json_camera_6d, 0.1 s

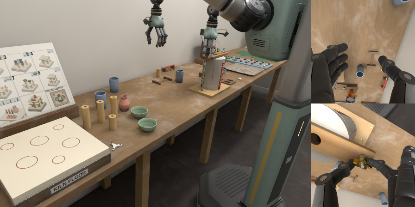R 302 -292 1280, -5 90 43, -20 41 -89, 23, tips 0 -25 143, 23 86 142, 0 16 145, -23 82 143. L -5 -346 1251, -5 90 43, -73 -32 60, 64, tips 0 42 146, 23 -39 147, 0 -40 147, -23 -39 147. Base. Camera 536, 5 -90 -44
{"right": {"position": [0.302, -0.292, 1.280], "rotation": [0.978, 0.133, -0.164, -0.204, 0.410, -0.889], "gripper": 0.023, "thumb": [0.000, -0.025, 0.143], "index": [0.023, 0.086, 0.142], "middle": [0.000, 0.016, 0.145], "ring": [-0.023, 0.082, 0.143]}, "left": {"position": [-0.005, -0.346, 1.251], "rotation": [-0.679, 0.282, -0.678, -0.733, -0.322, 0.600], "gripper": 0.064, "thumb": [0.000, 0.042, 0.146], "index": [0.023, -0.039, 0.147], "middle": [0.000, -0.040, 0.147], "ring": [-0.023, -0.039, 0.147]}, "base": [0.000, 0.000, 0.000]}

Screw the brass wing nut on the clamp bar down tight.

{"right": {"position": [0.303, -0.292, 1.280], "rotation": [0.976, 0.134, -0.169, -0.210, 0.410, -0.887], "gripper": 0.026, "thumb": [0.000, -0.028, 0.143], "index": [0.023, 0.088, 0.141], "middle": [0.000, 0.016, 0.145], "ring": [-0.023, 0.083, 0.143]}, "left": {"position": [-0.005, -0.346, 1.251], "rotation": [-0.679, 0.281, -0.678, -0.733, -0.322, 0.600], "gripper": 0.064, "thumb": [0.000, 0.042, 0.145], "index": [0.023, -0.040, 0.147], "middle": [0.000, -0.040, 0.147], "ring": [-0.023, -0.040, 0.147]}, "base": [0.000, 0.000, 0.000]}
